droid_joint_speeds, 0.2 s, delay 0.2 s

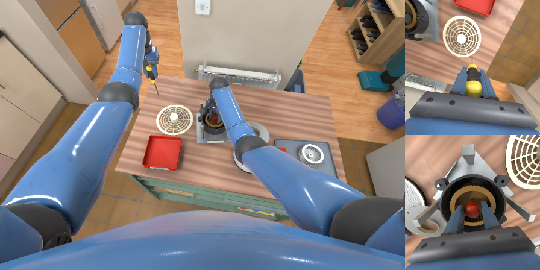R joints -14 37 52 0 -90 51, 630 -77 100, 0 0 -100, 61 79 0, 41. L joints 0 62 38 0 -100 -1, 738 214 290, 0 0 -100, 1 100 0, 27. Torso joints 845. Base. Head -1 61. Camera 96 -1 873, 49 -1 -87, -2 -100 0

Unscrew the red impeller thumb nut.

[0.00, 0.00, 0.00, 0.00, 0.00, 0.00, 0.99, 0.00, 0.00, 0.00, 0.00, 0.00, 0.00, 1.00, 0.000, 0.000, 0.000, 0.00, 0.00, 0.00]
